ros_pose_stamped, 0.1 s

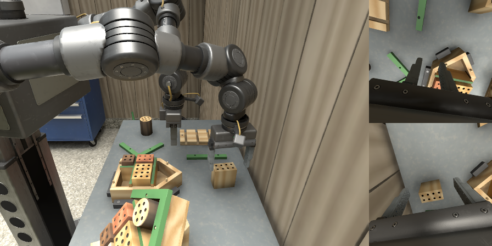R 661 -91 982, 1 0 -100, -96 -27 0, 95. L 482 33 974, 0 0 -100, 15 -99 0, 36. Base. Camera 590 -610 1392, -10 87 -48, 99 12 1
right_pose: {position: {x: 0.6610, y: -0.0910, z: 0.9819}, orientation: {x: -0.798, y: 0.603, z: -0.003, w: 0.001}}
right_gripper: {position: 0.0947}
left_pose: {position: {x: 0.4818, y: 0.0334, z: 0.9736}, orientation: {x: -0.997, y: -0.077, z: 0.002, w: 0.001}}
left_gripper: {position: 0.0355}
base: {forward: 0.0000, left: 0.0000, turn_left: 0.000}

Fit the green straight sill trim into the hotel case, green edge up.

right_pose: {position: {x: 0.6605, y: -0.0912, z: 0.9820}, orientation: {x: -0.798, y: 0.603, z: -0.003, w: 0.001}}
left_pose: {position: {x: 0.5388, y: 0.0647, z: 0.9464}, orientation: {x: -0.997, y: -0.078, z: -0.002, w: 0.001}}
base: {forward: 0.0001, left: 0.0000, turn_left: 0.000}
